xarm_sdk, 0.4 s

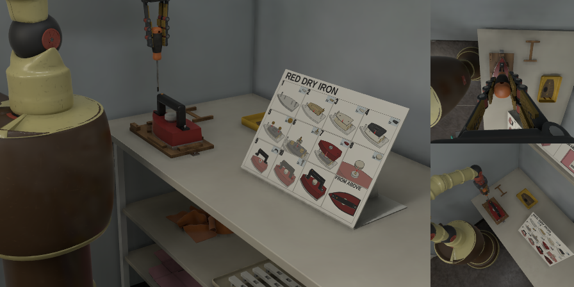R 467 81 302, 1 0 -100, 99 -10 1, 31. Base. Camera -667 -1412 701, 63 68 -37, 74 -68 1
arm.set_servo_cartesian([467.3, 81.3, 302.0, 179.4, 0.2, 84.2])
arm.set_gripper_position(197)
base.move(0.0, 0.0, 0.0)

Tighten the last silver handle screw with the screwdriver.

arm.set_servo_cartesian([462.4, 57.5, 326.5, 179.8, 0.3, 117.7])
arm.set_gripper_position(139)
base.move(-0.1, 0.0, 0.0)
